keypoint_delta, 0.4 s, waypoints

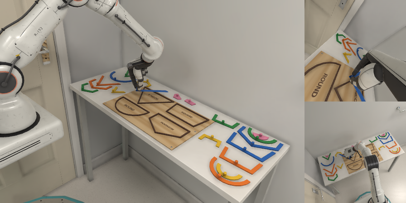R -56 613 1199, 8 99 10, -55 -4 83, 0, tips 21 52 176, 23 80 178, 9 64 89, -15 61 80, -31 59 72. Base. Camera 690, 2 51 86, 100 -3 0

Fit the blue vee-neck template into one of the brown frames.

R521526455502500501503500501t501509498i501492497m500499500r500500500l501500501
